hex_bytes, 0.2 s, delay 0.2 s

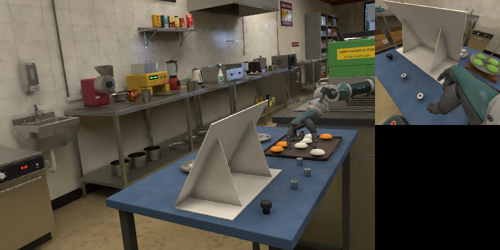R 379 344 1160, -10 86 -50, -98 1 22, 45, tips 15 6 124, 14 87 126, 6 44 74, -10 41 66, -21 39 59. Base. Camera 440, -2 20 98, 100 9 0

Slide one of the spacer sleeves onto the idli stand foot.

7DC82B93481A8137CA883800800800800800800800800800800800800800800800800800800
